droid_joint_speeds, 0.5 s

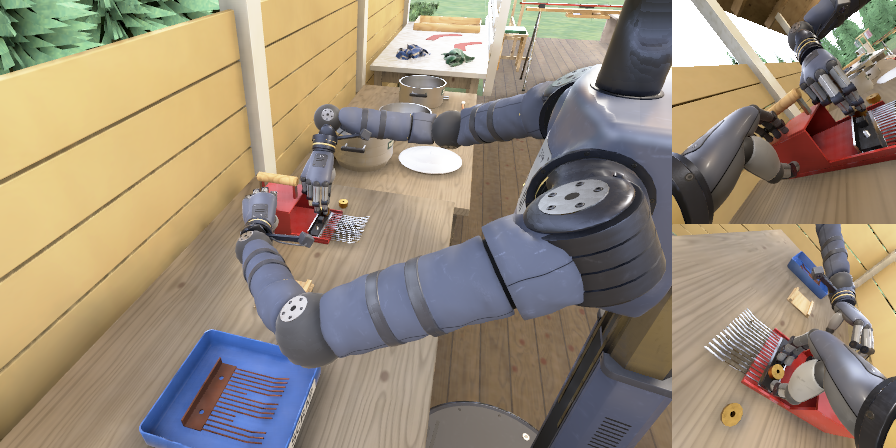R joints 55 32 -48 65 93 -88 -80, 571 -188 49, -1 2 -100, -20 98 2, 33, tips 15 23 124, 24 71 125, 7 70 125, -10 41 66, -21 40 59. L joints 57 19 -78 62 -8 19 67, 657 -69 67, 35 -63 -69, -33 61 -72, 48, tips 15 -15 124, 21 -78 125, 4 -79 125, -13 -79 122, -28 -81 110. Torso joints 738. Base. Camera 157 630 628, 35 -74 -57, -91 -42 0

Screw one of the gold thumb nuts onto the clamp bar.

[0.12, -0.14, -0.07, -0.28, 0.01, -0.26, -0.43, 0.66, 0.000, 0.000, 0.000, 0.000, 0.000, 0.000, 0.000, 0.000, 0.000, 0.000, 0.000, 0.000, -0.001, -0.002, 0.002, 0.00, 0.00, 0.00, 0.00, 0.00, 0.00, 0.00, 0.65, 0.000, 0.000, 0.000, 0.000, 0.000, 0.000, 0.002, 0.002, 0.001, 0.000, 0.000, 0.000, 0.000, 0.000, 0.000, 0.000, 0.000, 0.000, 0.000]
